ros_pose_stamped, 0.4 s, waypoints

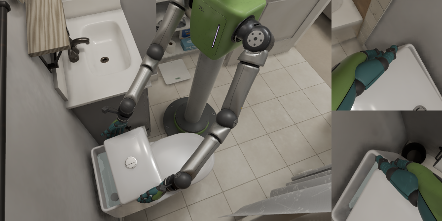R 730 68 347, 58 65 -49, 13 -67 -73, 17, tips 69 88 87, 30 116 117, 5 124 124, -19 116 118, -43 98 103. L 730 336 348, 33 -82 -47, -61 -56 56, 19, tips 69 -87 86, 30 -116 118, 5 -126 123, -19 -116 119, -43 -98 103. Camera 759 494 1364, -31 -36 -88, -79 61 3
right_pose: {position: {x: 0.7296, y: 0.0683, z: 0.3467}, orientation: {x: -0.861, y: 0.066, z: -0.307, w: 0.399}}
right_gripper: {position: 0.0174}
right_thumb: {thumb_x: 0.0688, thumb_y: 0.0877, thumb_z: 0.0866}
right_index: {index_x: 0.0301, index_y: 0.1159, index_z: 0.1173}
right_middle: {middle_x: 0.0055, middle_y: 0.1244, middle_z: 0.1244}
right_ring: {ring_x: -0.0190, ring_y: 0.1161, ring_z: 0.1184}
right_little: {little_x: -0.0430, little_y: 0.0980, little_z: 0.1028}
left_pose: {position: {x: 0.7300, y: 0.3355, z: 0.3482}, orientation: {x: 0.830, y: -0.214, z: 0.305, w: 0.415}}
left_gripper: {position: 0.0186}
left_thumb: {thumb_x: 0.0686, thumb_y: -0.0873, thumb_z: 0.0863}
left_index: {index_x: 0.0301, index_y: -0.1163, index_z: 0.1179}
left_middle: {middle_x: 0.0049, middle_y: -0.1255, middle_z: 0.1233}
left_ring: {ring_x: -0.0186, ring_y: -0.1159, ring_z: 0.1187}
left_little: {little_x: -0.0427, little_y: -0.0980, little_z: 0.1026}

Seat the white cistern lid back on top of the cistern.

right_pose: {position: {x: 0.7310, y: 0.0879, z: 0.3526}, orientation: {x: -0.852, y: 0.068, z: -0.305, w: 0.419}}
right_gripper: {position: 0.0035}
right_thumb: {thumb_x: 0.0690, thumb_y: 0.0875, thumb_z: 0.0867}
right_index: {index_x: 0.0231, index_y: 0.0868, index_z: 0.1243}
right_ring: {ring_x: -0.0189, ring_y: 0.1161, ring_z: 0.1183}
right_little: {little_x: -0.0399, little_y: 0.0875, little_z: 0.1070}
left_pose: {position: {x: 0.7326, y: 0.3146, z: 0.3477}, orientation: {x: 0.820, y: -0.220, z: 0.306, w: 0.431}}
left_gripper: {position: 0.0039}
left_thumb: {thumb_x: 0.0687, thumb_y: -0.0873, thumb_z: 0.0862}
left_index: {index_x: 0.0301, index_y: -0.1132, index_z: 0.1179}
left_middle: {middle_x: 0.0069, middle_y: -0.0894, middle_z: 0.1314}
left_ring: {ring_x: -0.0170, ring_y: -0.1142, ring_z: 0.1200}
left_little: {little_x: -0.0383, little_y: -0.0908, little_z: 0.1059}
